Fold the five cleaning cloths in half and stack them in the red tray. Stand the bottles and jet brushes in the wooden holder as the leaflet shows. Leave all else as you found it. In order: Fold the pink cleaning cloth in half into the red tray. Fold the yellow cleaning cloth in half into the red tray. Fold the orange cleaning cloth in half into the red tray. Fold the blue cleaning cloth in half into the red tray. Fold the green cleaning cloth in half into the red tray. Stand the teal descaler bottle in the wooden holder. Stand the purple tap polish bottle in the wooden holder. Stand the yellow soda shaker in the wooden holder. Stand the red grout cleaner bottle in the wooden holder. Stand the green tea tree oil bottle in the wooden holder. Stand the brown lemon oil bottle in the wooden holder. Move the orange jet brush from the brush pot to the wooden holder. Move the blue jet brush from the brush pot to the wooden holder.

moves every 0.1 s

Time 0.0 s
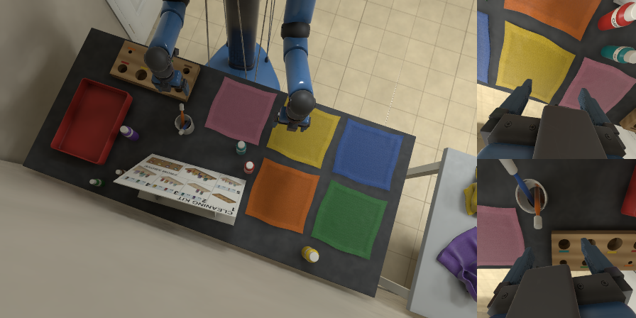C580 R436757367500600500401500517094e442723443 L545752328500600500401500517094e548718404

hold
R502500500500498500500 L499500501500498500500
R504500501500496500496 L497501503500496500496
R507500502500493500500 L495502506500493500500
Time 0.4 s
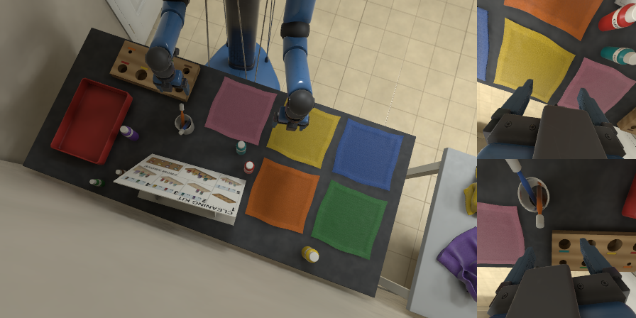C580 R437758367500600500401500512090e442723443 L544752329500600500401500512090e548718404

R510500502500490500496 L494502508500490500496
R512500502500487500500 L493503509500487500500
R513500502500485500497 L491504510500485500497
R515500502500484500500 L491504511500485500500
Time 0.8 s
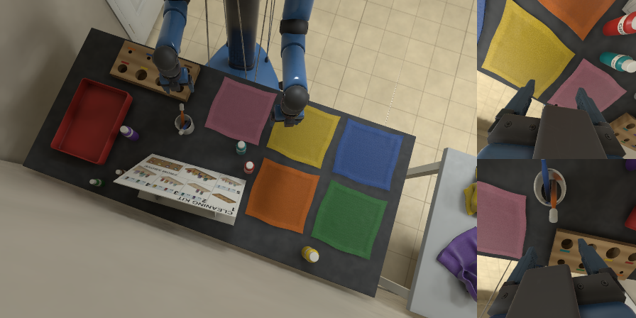C580 R442758368500600500400500491083e443723444 L541754333500600500400500491083e547719408

R515501502500484500497 L491504511500484500497
R514501502500484500500 L491504510500484500500
R514501502500484500497 L491505510500484500497
R515501502500485499500 L491505510500484500500
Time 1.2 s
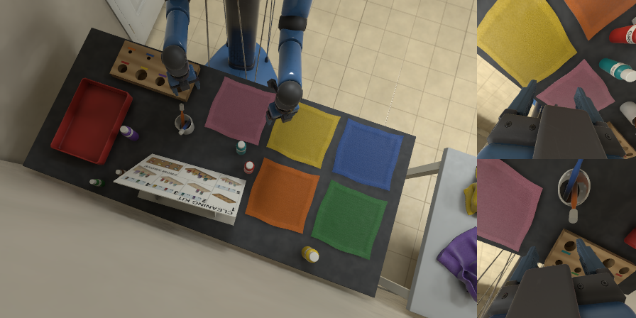C580 R449758369500600500406500467077e444723445 L537756338500600500406500467077e547721413

R515501502500485499497 L491504510500485501497
R514501502500484500500 L492505510500485501500
R514501502500484500496 L492505509500484500496
R515501502500485500500 L492505509500484500500
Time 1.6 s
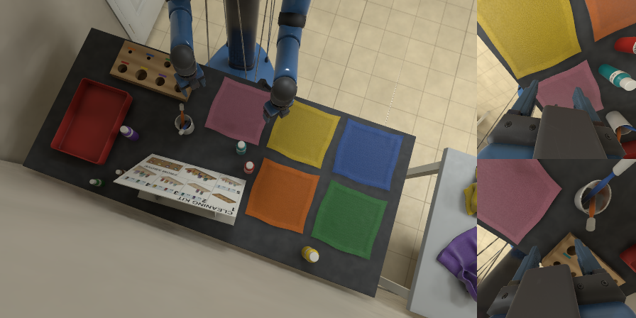C580 R455759369500600500416500445070e444723445 L533758342500600500416500445070e547722417

R516502501500485500497 L491506510500485500497
R518503501500484500500 L490507510500485500500
R519503501500484500497 L490508510500484500497
R519503501500484500500 L491509509500484500500
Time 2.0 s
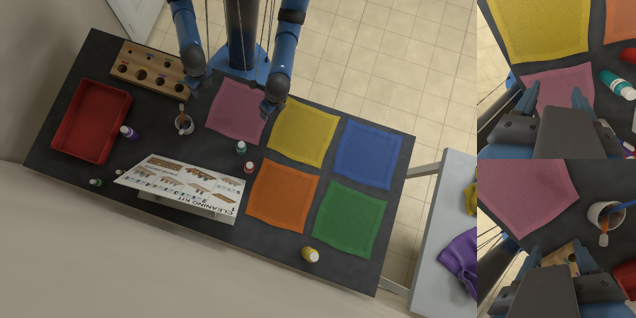C580 R464760370499600500432499426064e445723445 L529762346500600500432500426064e547722421

R519505500500484499500 L492510509500484500500
R517507499500485499500 L493511508500484500500
R515508499500485500496 L494511506500485501496
R513510500500484500500 L495512504500485501500
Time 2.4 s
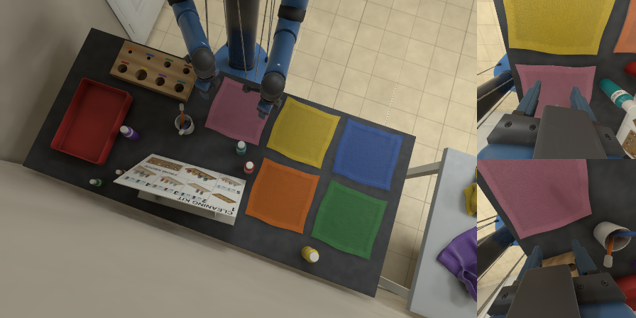C580 R470763369500600500449500414060e446723443 L526766349500600500450500414060e547723425

R511512500500484500500 L496514504500484500500
R510521500500488500500 L496519504500488500500
R511532499 L496528504500494500500
R509536499500498500500 L496532504
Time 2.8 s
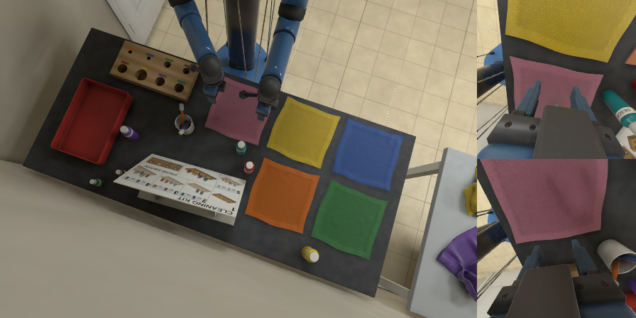C580 R476775369499600500465500406060e447723443 L524777351500600500466500406060e547723427

R506535500500499499497 L498529502500500500497
R503529500 L499523501500500500497
R501522500 L499517501499500500497
R500512500 L500510501
